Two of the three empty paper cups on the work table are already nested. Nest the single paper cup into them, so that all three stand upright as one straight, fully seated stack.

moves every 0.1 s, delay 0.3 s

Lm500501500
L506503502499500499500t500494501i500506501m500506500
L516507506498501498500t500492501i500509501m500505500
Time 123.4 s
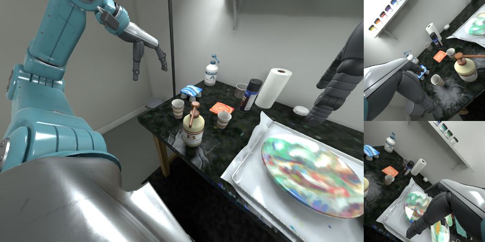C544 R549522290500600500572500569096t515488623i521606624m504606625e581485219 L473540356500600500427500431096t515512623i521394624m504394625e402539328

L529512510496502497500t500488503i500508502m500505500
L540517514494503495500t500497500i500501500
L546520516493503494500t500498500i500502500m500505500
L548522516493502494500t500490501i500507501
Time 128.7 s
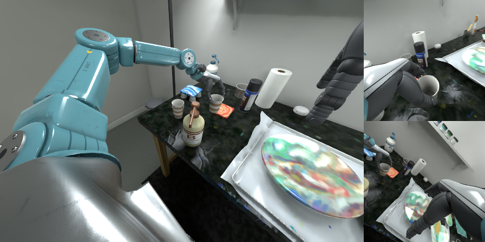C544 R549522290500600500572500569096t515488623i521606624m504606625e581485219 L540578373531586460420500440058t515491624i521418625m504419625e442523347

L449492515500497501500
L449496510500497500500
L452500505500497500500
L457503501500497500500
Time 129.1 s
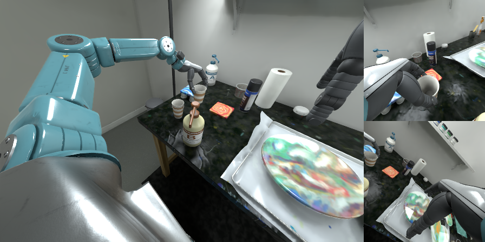C544 R549522290500600500572500569096t515488623i521606624m504606625e581485219 L517570383532587462424500435058t515491624i521418625m504419625e427525343

L468504498500498501500
L478503497500499501500
L489502498
hold
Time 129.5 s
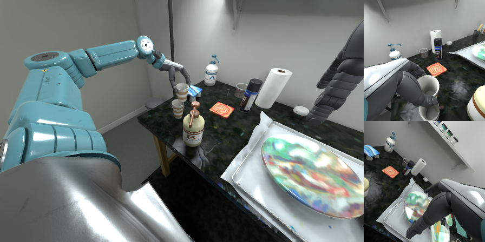C544 R549522290500600500572500569096t515488623i521606624m504606625e581485219 L498570385535586464427501432058t515491624i521418625m504419625e413533337

hold
hold
L501508500
L501516500
L501524500
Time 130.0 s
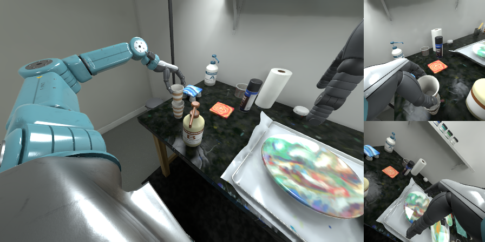C544 R549522290500600500572500569096t515488623i521606624m504606625e581485219 L494571384534587464427500431058t515491624i521418625m504419625e409537334

L501527500
L500525499
L500520500
L500515500
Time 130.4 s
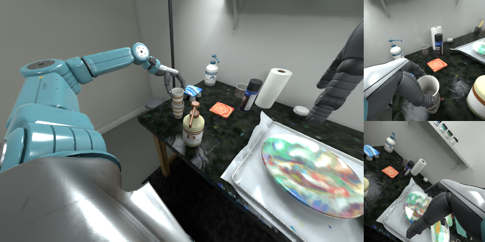C544 R549522290500600500572500569096t515488623i521606624m504606625e581485219 L494577384534587464427500432058t515491624i521418625m504419625e409538334

L500510500
hold
L500501500
hold
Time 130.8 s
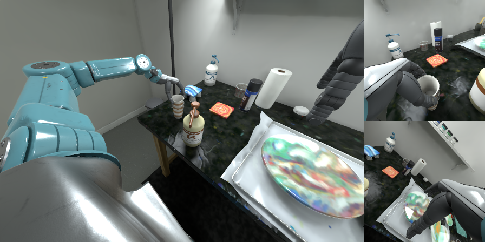C544 R549522290500600500572500569096t515488623i521606624m504606625e581485219 L494586384534587464427500432058t515491624i521418625m504419625e410538334

hold
L500501500t501498500i500502500m500501500
Lt499500500i500501500m500501500
Lt500501500i500499500m500499500
L500501500t500502500i500498500m500498500
Lt500502500i500497500m500497500
L499499501t500503500i500497500m500496500
L497493503t500508500i500491500m500490500
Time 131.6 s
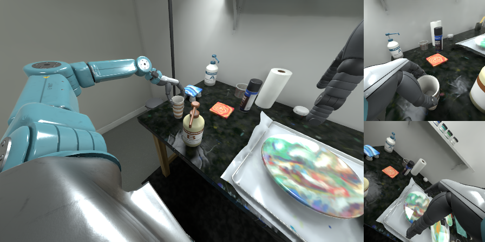C544 R549522290500600500572500569096t515488623i521606624m504606625e581485219 L494588384534587464427500432059t515492624i521418625m504419625e410538335

L494486505t500510500i500488500m500488500
L490474506t500507500i500491500
L487464504
L485462494
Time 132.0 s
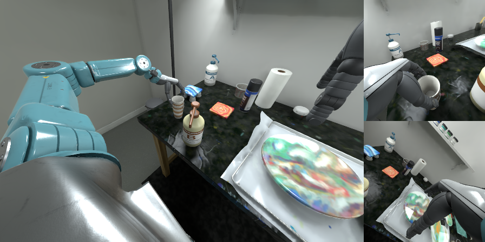C544 R549522290500600500572500569096t515488623i521606624m504606625e581485219 L493586385534587464427500432073t515498625i521410626m504410626e410538334

L484466484
L487475480
L492485482499500500500
L496493489
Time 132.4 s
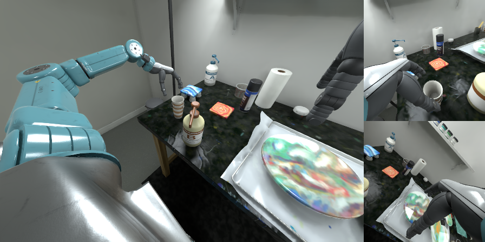C544 R549522290500600500572500569096t515488623i521606624m504606625e581485219 L488572384534587464427501431085t515503624i521404626m504404625e407540332

hold
L500500500500500500500
hold
hold
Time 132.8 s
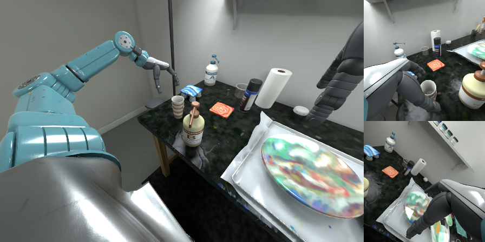C544 R549522290500600500572500569096t515488623i521606624m504606625e581485219 L484566378534587464427500431085t515503624i521404626m504404625e403545329

hold
hold
hold
hold
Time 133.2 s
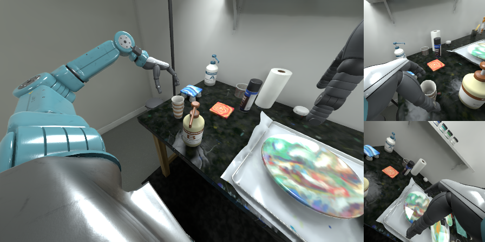C544 R549522290500600500572500569096t515488623i521606624m504606625e581485219 L484566378535587464427500431085t515503624i521404626m504404625e403545329

hold
hold
hold
hold
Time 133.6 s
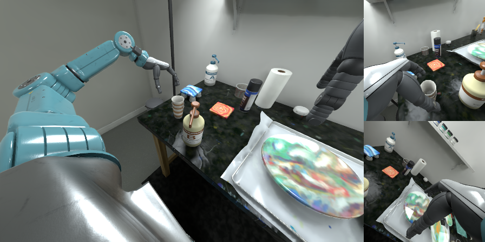C544 R549522290500600500572500569096t515488623i521606624m504606625e581485219 L484566378535587464427500431085t515503624i521404626m504404625e403545329

done
